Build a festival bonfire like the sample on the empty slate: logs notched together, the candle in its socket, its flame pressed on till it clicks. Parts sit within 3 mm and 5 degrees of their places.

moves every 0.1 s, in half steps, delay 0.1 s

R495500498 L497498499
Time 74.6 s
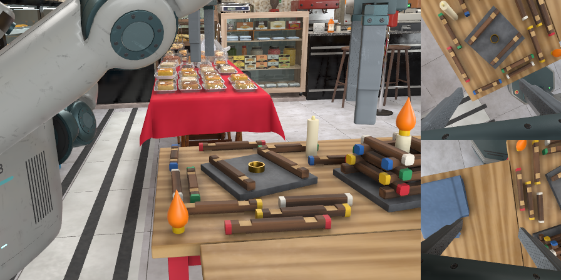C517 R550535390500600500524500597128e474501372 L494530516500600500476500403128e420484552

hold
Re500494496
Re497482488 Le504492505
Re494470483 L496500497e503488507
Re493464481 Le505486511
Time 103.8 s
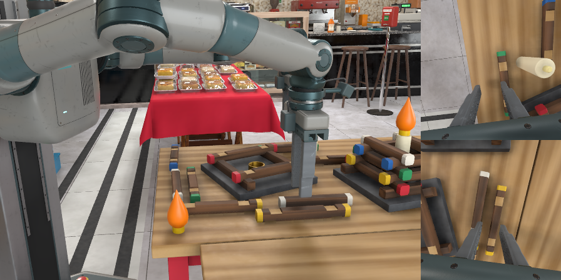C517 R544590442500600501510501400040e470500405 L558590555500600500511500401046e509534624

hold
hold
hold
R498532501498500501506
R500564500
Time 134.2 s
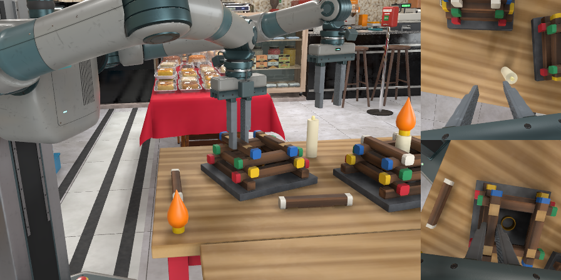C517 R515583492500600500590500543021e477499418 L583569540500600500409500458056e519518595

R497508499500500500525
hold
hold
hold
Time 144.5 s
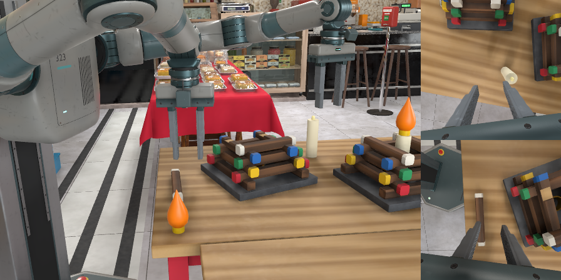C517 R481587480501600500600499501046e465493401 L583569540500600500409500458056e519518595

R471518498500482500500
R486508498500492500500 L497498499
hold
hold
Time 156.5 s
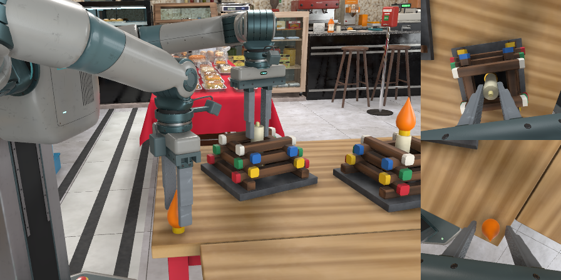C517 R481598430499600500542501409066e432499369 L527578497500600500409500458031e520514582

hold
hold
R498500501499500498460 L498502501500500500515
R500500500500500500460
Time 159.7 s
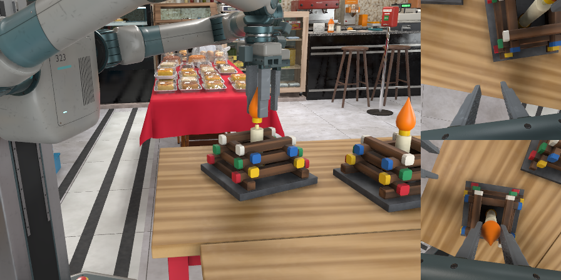C517 R527563497500600500542500409040e475482431 L539572546500600500409500458046e508516625

R497500499
hold
R496500497
hold
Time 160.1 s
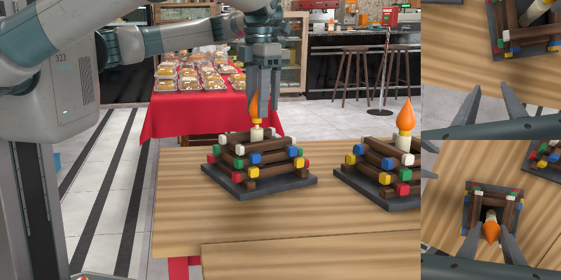C517 R527563497500600500542500409040e475482431 L539573546500600500409500458046e508516625

hold
R496502497
R496506497
R496512497
R497516499
R497516499
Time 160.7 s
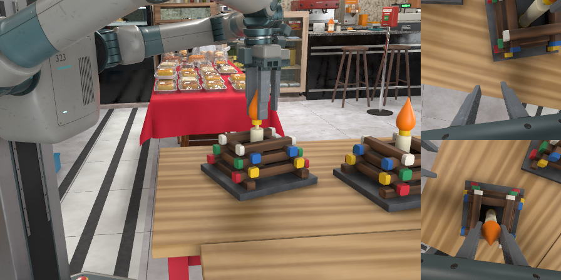C517 R527565497500600500542500409040e475483430 L539573546500600500409500458046e508516625

R497516499
R497514499e505506506
R497514499
R496520497
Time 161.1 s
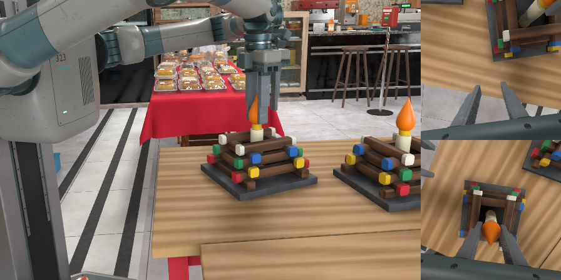C517 R527567497500600500542500409040e475483431 L539572546500600500409500458046e508515625

R496524497
hold
hold
R498514496
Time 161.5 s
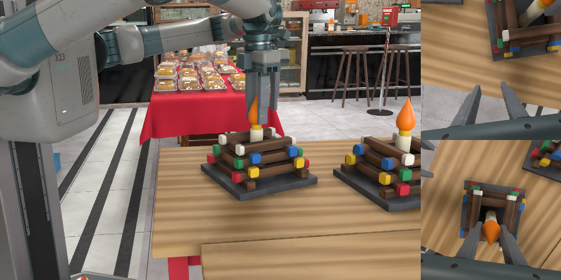C517 R527567497500600501542500409040e475483431 L539572546500600500409500458046e508516625

R496504497
R496496497
R496490497
R496488497
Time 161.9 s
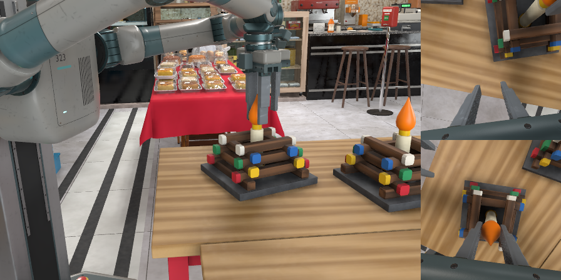C517 R527567497500600501542501409040e475483431 L539573546500600500409500458046e508516625

hold
hold
R497496499
hold
hold
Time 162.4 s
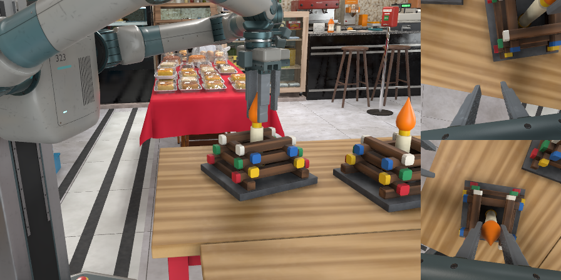C517 R527566497500600501542500409040e475483431 L539572546500600500409500458046e508516625

hold
hold
R497496499
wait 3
R496504497
R496510497500500500526
R496510497
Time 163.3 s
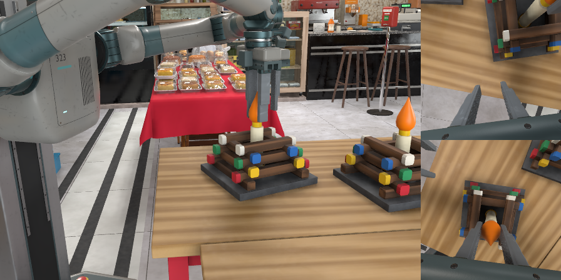C517 R527566497500600500542500409041e475483431 L539573546500600500409500458046e508516625

R497506499
hold
R497496499
R497474499
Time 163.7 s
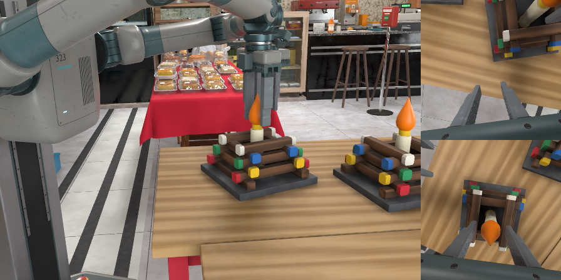C517 R527567497500600500542500409066e475483431 L539573546500600500409500458046e508516625

R497448499
R497414499
R492394497
R470392492
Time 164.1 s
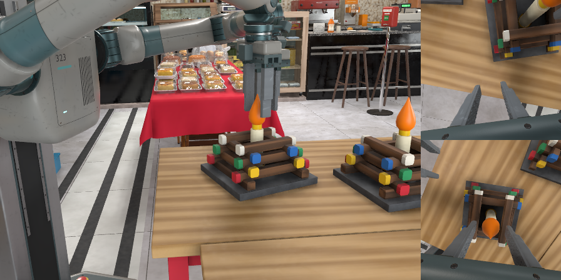C517 R527560497500600500542500409066e474480431 L539573546500600500409500458046e508516625

R444404484
R414426476e450444459
R396446471
R393458471
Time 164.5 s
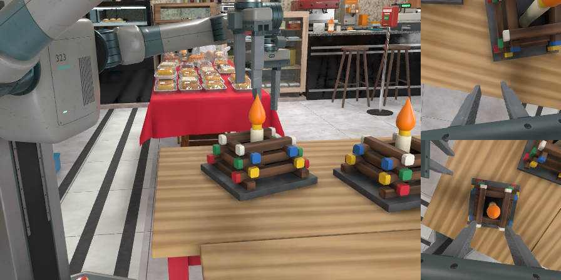C517 R517541495500600500542500409066e464467425 L539573546500600500409500458046e508516625

R400466472
R421474477
R441482483
R465490492
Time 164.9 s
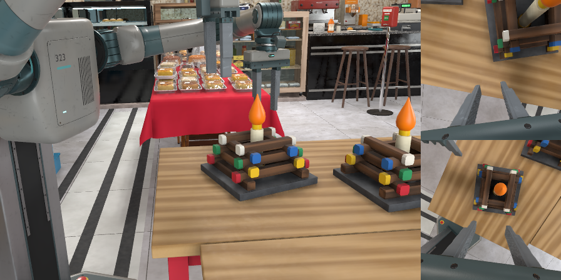C517 R501536490501600500542500409066e456462417 L539572546500600500409500458046e508516625

hold
hold
hold
hold
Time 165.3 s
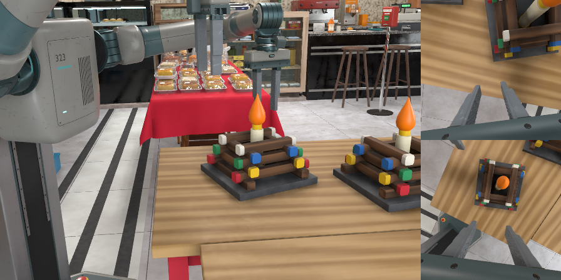C517 R498535490500600500542500409066e455462416 L539573546500600500409500458046e508516625

hold
hold
hold
hold
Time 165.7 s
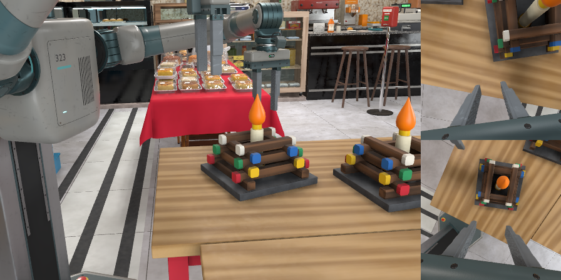C517 R498535490500600500542500409066e455462416 L539573546500600500409500458046e508516625

hold
hold
hold
hold
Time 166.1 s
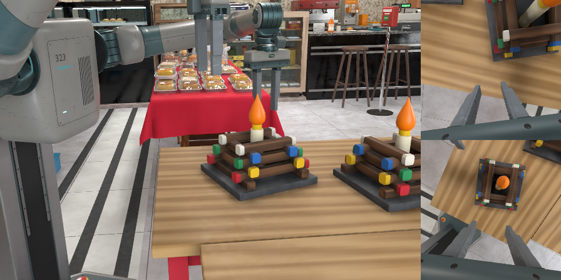C517 R498535490500600500542500409066e455462416 L539573546500600500409500458046e508516625

done
